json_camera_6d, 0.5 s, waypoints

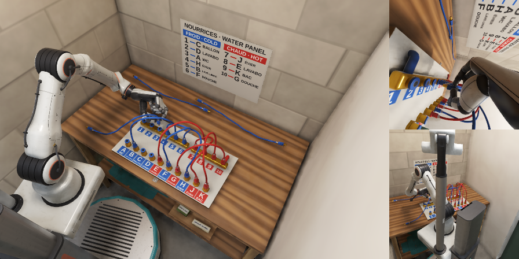R -182 -41 1278, 36 93 -11, 92 -33 22, 1, tips 24 50 156, 26 81 157, 9 64 89, -14 60 80, -31 59 72. Base. Camera 1124, 0 -59 -80
{"arm": {"position": [-0.182, -0.041, 1.278], "rotation": [-0.171, 0.180, 0.969, 0.917, -0.330, 0.223], "gripper": 0.001, "thumb": [0.024, 0.050, 0.156], "index": [0.026, 0.081, 0.157], "middle": [0.009, 0.064, 0.089], "ring": [-0.014, 0.060, 0.080], "little": [-0.031, 0.059, 0.072]}, "base": [0.000, 0.000, 0.000]}

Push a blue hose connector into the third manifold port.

{"arm": {"position": [-0.182, -0.039, 1.279], "rotation": [-0.171, 0.179, 0.969, 0.918, -0.328, 0.222], "gripper": 0.000, "thumb": [0.028, 0.075, 0.142], "index": [0.031, 0.059, 0.144], "middle": [0.009, 0.064, 0.089], "ring": [-0.014, 0.060, 0.079], "little": [-0.030, 0.059, 0.073]}, "base": [0.000, 0.000, 0.000]}
